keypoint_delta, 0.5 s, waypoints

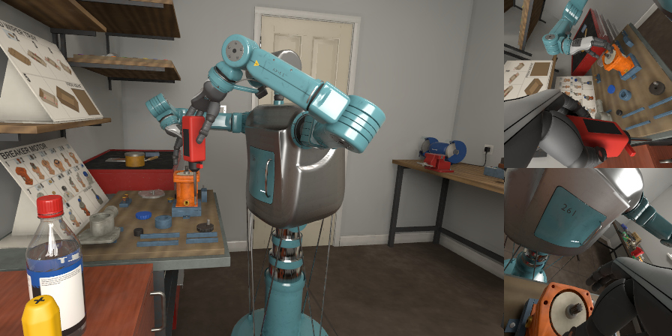R -224 190 1047, 0 100 0, 94 0 -34, 79, tips 15 0 125, 21 94 125, 4 94 125. L -136 67 720, -28 93 -23, 62 0 -78, 36, tips 16 -21 124, 22 -72 125, 4 -72 125. Base. Camera 392, 1 19 98, 100 -3 0

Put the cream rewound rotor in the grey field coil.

R500492500504499498496499502t500495500i498506500m500475490 L500499500491500511510500488t502473492i500518495m501507498 B500500500
